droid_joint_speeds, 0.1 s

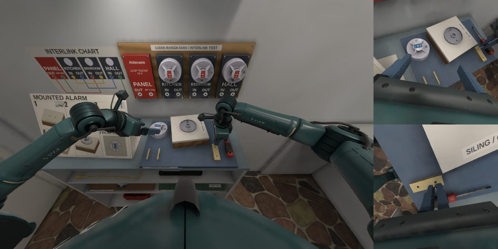R joints 66 35 -77 95 -110 90 -28, 469 -145 876, 0 0 -100, 100 -8 0, 8. L joints 34 52 -36 129 -127 69 20, 463 155 994, 56 -42 -71, -59 -81 2, 105. Torso joints 420. Base. Head -1 45. Camera 111 -1 1350, 71 -1 -71, -1 -100 0

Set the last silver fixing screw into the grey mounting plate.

[0.26, -0.15, 0.13, 0.00, 0.21, 0.30, 0.11, 0.95, 0.00, 0.00, 0.00, 0.00, 0.00, 0.00, 0.00, 0.05, 0.000, 0.000, 0.000, 0.00, 0.00, 0.00]
